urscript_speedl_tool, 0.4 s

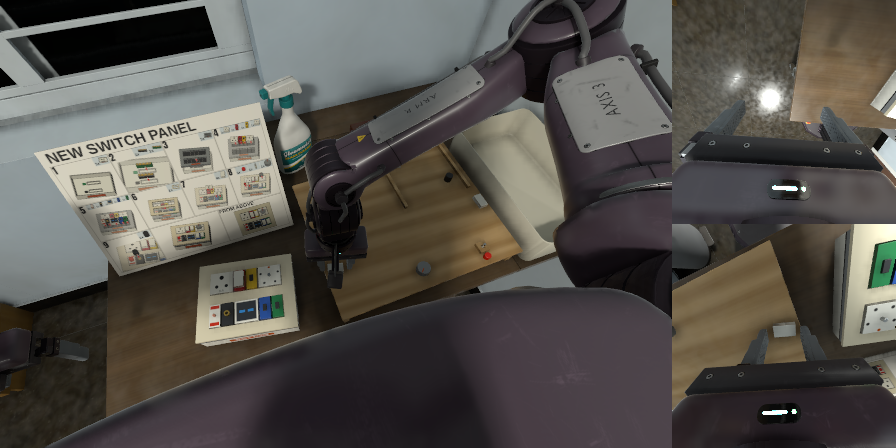R 1 614 253, 0 100 0, -100 0 -7, 46. L -489 571 51, 0 100 0, 94 0 34, 110. Base. Head -20 60. Camera 697, 0 87 50, 100 0 0

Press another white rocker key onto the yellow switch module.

speedl(in_tool([0.001, 0.000, 0.008, 0.00, 0.00, -0.01]), a=5) # right
rq_move(147) # right
speedl(in_tool([-0.001, 0.001, -0.001, 0.00, 0.00, 0.00]), a=5) # left
rq_move(0) # left
set_base([0.000, 0.000, 0.000])
set_head([0.00, 0.00])
